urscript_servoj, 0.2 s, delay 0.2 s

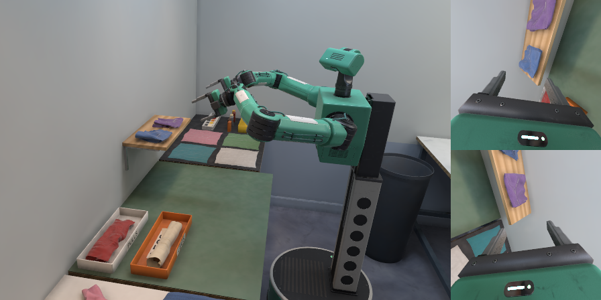R joints 98 42 -83 113 43 -72 -17, 697 -136 1253, 88 12 -46, 47 -1 88, 87. L joints 106 40 -93 113 43 -74 -10, 698 145 1251, 89 -1 -46, -46 0 -89, 85. Torso joints 684. Base. Camera 316 1724 1754, 14 -91 -39, -98 -18 5
servoj([1.7056, 0.7324, -1.4415, 1.9681, 0.7552, -1.2553, -0.2984]) # right
rq_move(52) # right
servoj([1.8521, 0.7046, -1.6258, 1.9639, 0.7530, -1.2973, -0.1802]) # left
rq_move(59) # left
set_torso([0.684])
set_base([0.000, 0.000, 0.0000])

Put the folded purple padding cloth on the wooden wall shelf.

servoj([1.7730, 0.7500, -1.4142, 1.9618, 0.8888, -1.3498, -0.3471]) # right
servoj([1.9244, 0.8250, -1.6073, 1.9736, 0.9166, -1.2780, -0.3109]) # left
rq_move(47) # left
set_base([0.000, 0.000, 0.0002])
